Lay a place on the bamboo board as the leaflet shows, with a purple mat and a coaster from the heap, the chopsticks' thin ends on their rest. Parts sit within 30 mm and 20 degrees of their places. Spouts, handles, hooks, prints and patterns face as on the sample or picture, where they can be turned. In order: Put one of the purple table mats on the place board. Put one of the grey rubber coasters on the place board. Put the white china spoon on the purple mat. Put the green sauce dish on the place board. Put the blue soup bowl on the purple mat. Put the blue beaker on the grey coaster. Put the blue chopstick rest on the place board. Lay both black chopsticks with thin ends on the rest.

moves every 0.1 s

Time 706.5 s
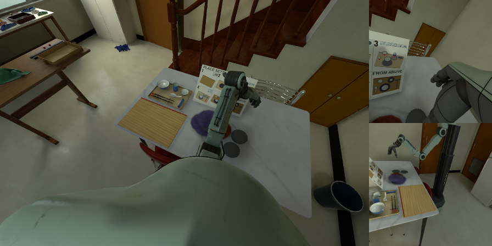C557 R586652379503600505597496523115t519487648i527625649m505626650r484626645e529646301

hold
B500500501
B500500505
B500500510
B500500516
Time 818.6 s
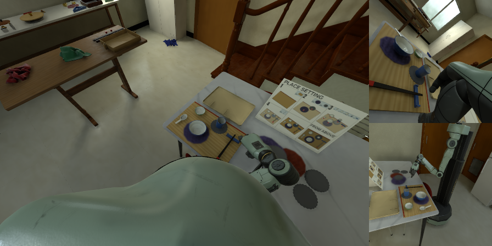C557 R582669319518594528466479592034t519519648i520593650m507552589r487548580e519665250

hold
hold
hold
hold
hold
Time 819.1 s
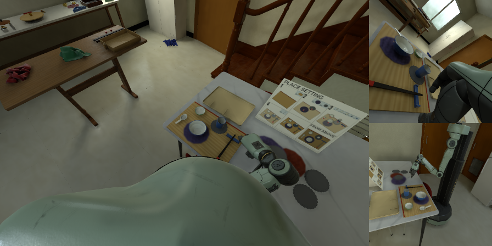C557 R582669319518594528466479592034t519519648i520593650m507552589r487548580e519665250

done
